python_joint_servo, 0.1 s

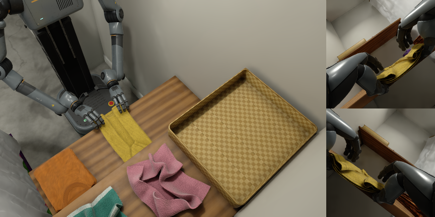R joints 4 30 -49 68 -117 -47 153, 528 -113 799, 81 13 -57, 56 11 82, 45, tips 17 16 124, 26 77 125, 6 78 124, -15 78 121. L joints 6 18 -48 62 -121 -45 148, 527 24 791, 80 -16 -59, -57 14 -81, 46, tips 17 -16 124, 26 -78 124, 6 -78 124, -15 -78 121. Torso joints 750. Base. Camera 1175 -258 2010, -37 33 -87, 64 77 2
right.servo_j([0.073, 0.522, -0.856, 1.185, -2.038, -0.820, 2.679])
right.gripper.move(0.045)
right.move_thumb(0.017, 0.016, 0.124)
right.move_index(0.026, 0.077, 0.125)
right.move_middle(0.006, 0.078, 0.124)
right.move_ring(-0.015, 0.078, 0.121)
left.servo_j([0.099, 0.313, -0.845, 1.083, -2.110, -0.781, 2.584])
left.gripper.move(0.046)
left.move_thumb(0.017, -0.016, 0.124)
left.move_index(0.026, -0.078, 0.124)
left.move_middle(0.006, -0.078, 0.124)
left.move_ring(-0.015, -0.078, 0.121)
torso.move(0.750)
base.move(0.000, 0.000, 0.000)

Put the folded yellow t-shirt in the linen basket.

right.servo_j([0.067, 0.525, -0.856, 1.193, -2.037, -0.821, 2.675])
right.gripper.move(0.035)
right.move_thumb(0.017, 0.022, 0.123)
right.move_index(0.026, 0.073, 0.124)
right.move_middle(0.006, 0.075, 0.124)
right.move_ring(-0.014, 0.073, 0.121)
left.servo_j([0.094, 0.318, -0.845, 1.094, -2.108, -0.780, 2.580])
left.gripper.move(0.036)
left.move_thumb(0.017, -0.021, 0.123)
left.move_index(0.026, -0.074, 0.124)
left.move_middle(0.006, -0.075, 0.124)
left.move_ring(-0.014, -0.073, 0.121)
